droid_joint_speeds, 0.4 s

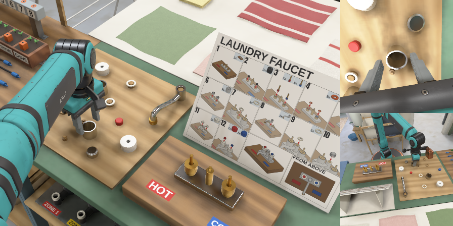R joints -23 -4 111 0 73 -59, 558 215 56, 0 0 -100, -99 13 0, 52. Camera 4 -327 873, 61 32 -72, 47 -88 0

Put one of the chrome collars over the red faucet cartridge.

[0.00, 0.01, 0.04, 0.00, -0.05, 0.00, 0.53]
